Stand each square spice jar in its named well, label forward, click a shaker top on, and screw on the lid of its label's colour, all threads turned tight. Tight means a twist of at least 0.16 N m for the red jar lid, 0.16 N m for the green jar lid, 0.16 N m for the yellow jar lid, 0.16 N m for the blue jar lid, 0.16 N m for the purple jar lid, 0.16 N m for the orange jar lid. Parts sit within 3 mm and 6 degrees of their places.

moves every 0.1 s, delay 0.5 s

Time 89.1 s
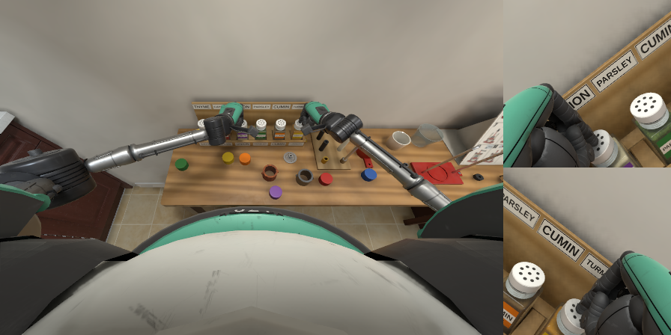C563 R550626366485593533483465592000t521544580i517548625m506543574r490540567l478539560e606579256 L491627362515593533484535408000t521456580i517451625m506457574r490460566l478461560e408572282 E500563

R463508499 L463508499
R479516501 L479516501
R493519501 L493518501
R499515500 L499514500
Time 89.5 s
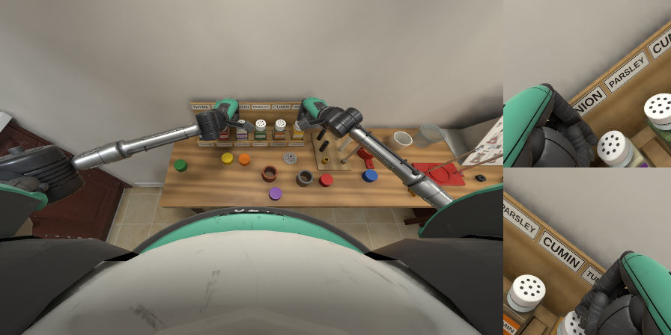C564 R545621364485594530483468593000t521544580i517546624m506543574r490540567l478539560e604580255 L486622361514594531484533407000t521456580i517451625m506457574r490460566l478461560e403568279 E500563

R501511499 L501513499i500499500
R501515499 L500516499
R501517501 L500519500i500499501
R501518502 L501520501i499497501
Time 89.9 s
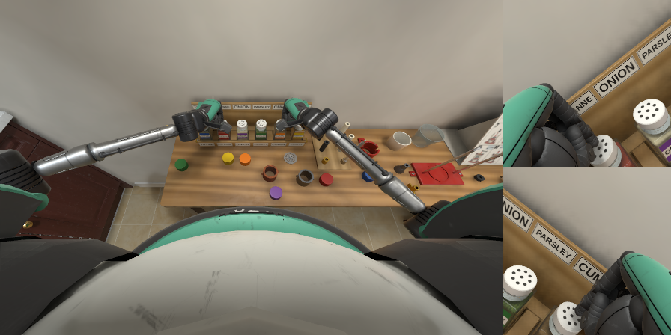C564 R531625364486594530483468593000t521544580i518545624m506543574r490540567l478539560e594587258 L472626361514594531484533407000t521456580i517452624m506457574r490460566l478461560e395565274 E500563

R501518501
Li500499500
Li500501500
Li500498501
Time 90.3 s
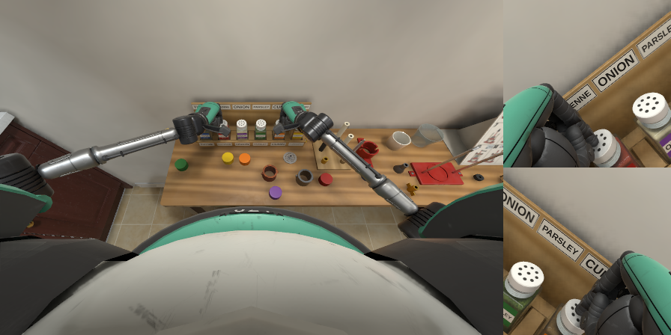C563 R531626365485594532483466592000t521544580i518546624m506543574r490540567l478539560e593588259 L471626362515593532484535408000t521456580i517451624m506457574r490460566l478461560e395566275 E500563

R502515502i500502501 L501517501i500499501
R501503502e504497503 L501505501i500501500
R499490502i499502501e506495505 L498491502
R489484503i499502500e498499508 L488485503
